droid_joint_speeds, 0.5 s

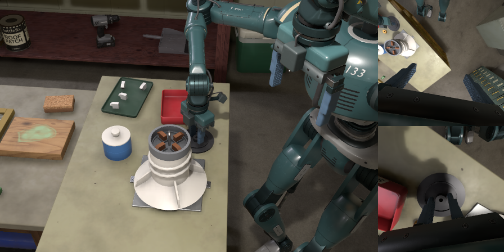R joints 86 60 -106 119 -101 75 -127, 378 -246 21, -1 0 -100, -13 99 0, 30. L joints 152 10 -144 43 154 -116 18, 463 198 532, 0 0 -100, 0 100 0, 110. Torso joints 405. Base. Camera 924 592 1002, -38 -62 -68, -86 51 1

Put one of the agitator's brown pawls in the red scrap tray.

[0.07, 0.00, 0.05, 0.02, 0.08, 0.08, 0.00, 0.78, 0.00, 0.00, 0.00, 0.00, 0.00, 0.00, 0.00, 0.00, 0.000, 0.000, 0.000, 0.000]
